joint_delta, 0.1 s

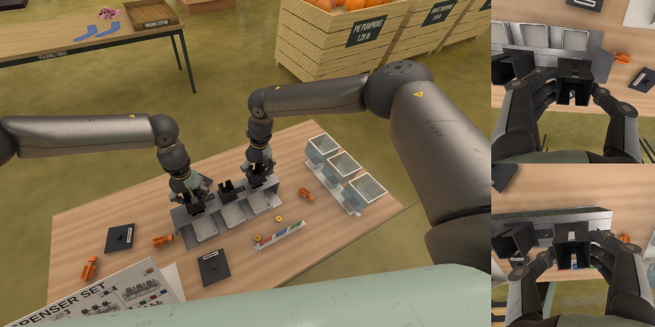R joints 91 18 -116 81 -65 4 -136, 569 -108 223, 1 0 -100, 34 -94 0, 47, tips 0 -33 145, 23 31 147, 0 31 147, -23 31 147. L joints 88 30 -111 102 -69 -7 92, 482 137 224, 0 0 -100, -34 94 0, 47, tips 0 34 145, 23 -31 147, 0 -31 147, -23 -32 147. Torso joints 888. Base. Camera 130 -9 866, 59 -7 -80, -12 -99 0

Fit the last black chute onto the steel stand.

R483486491474507502490485t500514497i500493499m500493499r500493499 L482496494484512489490485t500486497i500507498m500508499r500507499 B500500500
